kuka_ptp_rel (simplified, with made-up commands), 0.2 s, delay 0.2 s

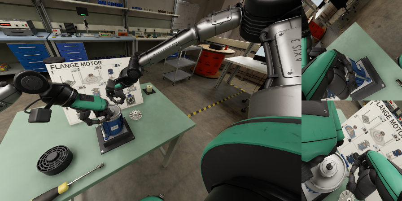R joints -29 146 27 113 104 -22 32, 523 -134 161, -2 0 -100, 87 49 -2, 0, tips 16 35 105, 19 55 108, 6 44 64, -10 41 57, -21 41 52. L joints 76 28 -63 102 90 -75 -26, 437 -44 162, 1 0 -100, 6 100 0, 0, tips 17 -36 106, 19 -56 108, 6 -44 64, -10 -42 57, -21 -41 52. Torso joints 229. Base. Head -33 32. Camera 137 -48 491, 62 -47 -63, -55 -83 8

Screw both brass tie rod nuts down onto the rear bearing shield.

R: PTP_REL {A1 -3.03, A2 -0.33, A3 5.15, A4 0.71, A5 -6.87, A6 -11.38, A7 16.34}
R: SET_thumb({thumb_x -0.9, thumb_y -2.3, thumb_z 1.9})
R: SET_index({index_x -0.1, index_y 2.1, index_z 1.9})
L: PTP_REL {A1 1.04, A2 -3.56, A3 -0.09, A4 -6.01, A5 4.46, A6 -5.95, A7 -12.17}
L: SET_thumb({thumb_x -1.0, thumb_y 1.6, thumb_z 0.5})
L: SET_index({index_x -0.2, index_y -2.0, index_z 1.4})
